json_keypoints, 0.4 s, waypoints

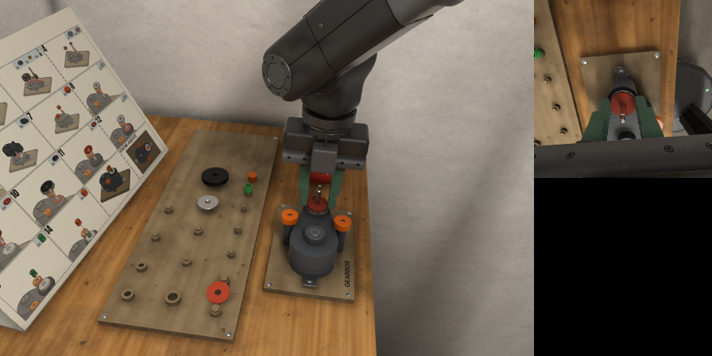R 505 2 67, 0 0 -100, -67 -74 0, 31. Camera 128 360 498, 65 -45 -61, -56 -83 2
{"arm": {"points": [505.2, 2.2, 187.2, 522.3, 21.2, 67.3, 488.4, -16.5, 67.2]}}

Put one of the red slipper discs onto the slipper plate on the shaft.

{"arm": {"points": [504.8, 2.6, 183.0, 519.0, 18.3, 63.0, 491.1, -12.8, 62.9]}}
